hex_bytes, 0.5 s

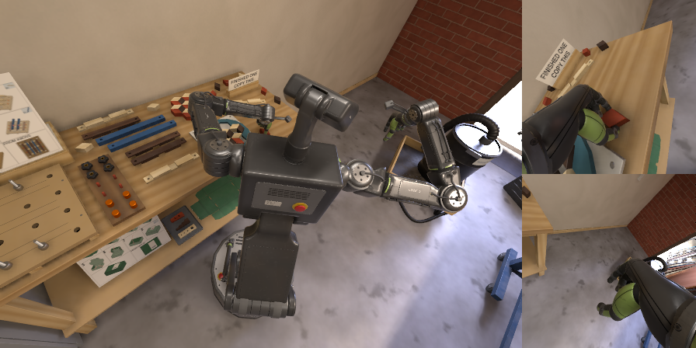R 613 610 740, -1 100 0, 33 0 94, 29, tips 15 16 124, 15 77 126, 7 43 74, -10 40 66, -22 39 59. L 142 862 960, 0 100 1, -5 1 -100, 20, tips 15 -22 124, 15 -71 125, 6 -44 73, -10 -40 66, -21 -39 59. Base. Camera 889, 11 79 61, 99 -14 0

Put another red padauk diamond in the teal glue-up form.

800800800800800800B378008008008008008008008008008008008008008008007F07FC74B800800800F8E80D7897E980C8817DD8018017CF8008007D080B8027CF800800800
